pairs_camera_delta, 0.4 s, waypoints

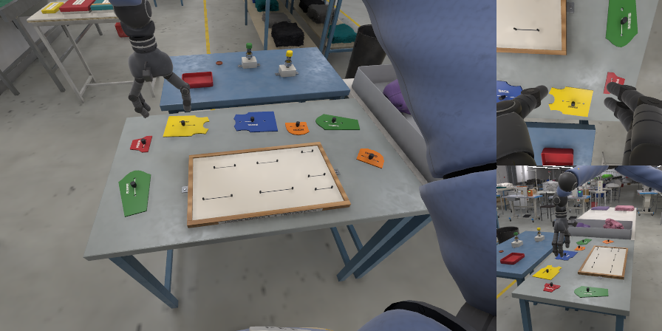R -260 -182 732, 1 66 75, -99 10 -8, 104, tips 0 -68 177, 15 58 178, -15 58 178. Base. Camera 605, 0 -66 -76

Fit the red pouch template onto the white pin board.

position x=-73 y=+33 z=+45 rotation rx=+0.2 ry=+0.1 rz=+1.1 grip=-31 thumb thumb_x=+0 thumb_y=+14 thumb_z=+0 index index_x=+0 index_y=-19 index_z=+0 middle middle_x=+0 middle_y=-19 middle_z=+0 | base forward=+0 left=+0 turn_left=+0.0
